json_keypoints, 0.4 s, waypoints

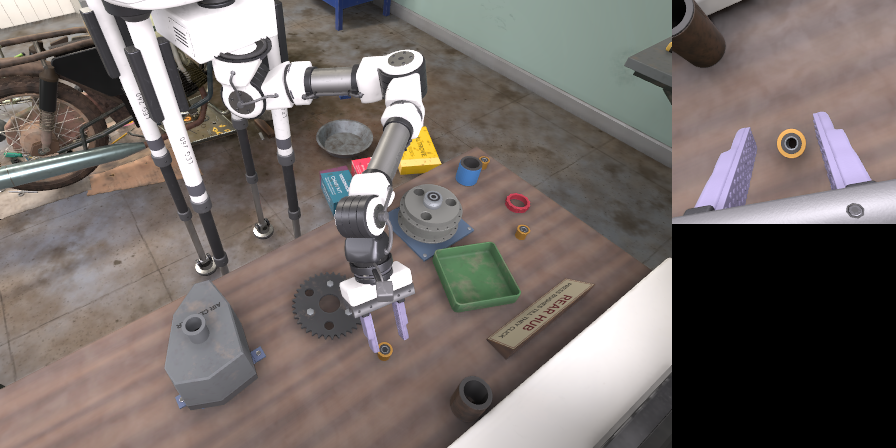R 845 -146 80, 53 -17 -83, -30 -95 0, 46. Base. Camera 1015 -418 740, -49 43 -76, 66 75 0
{"arm": {"points": [781.4, -126.3, 179.2, 855.1, -114.7, 79.6, 835.3, -177.7, 79.5]}, "base": [0.0, 0.0, 0.000]}

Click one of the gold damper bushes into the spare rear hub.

{"arm": {"points": [781.3, -126.6, 156.7, 855.1, -115.0, 57.2, 835.3, -178.0, 57.1]}, "base": [0.0, -0.1, 0.000]}
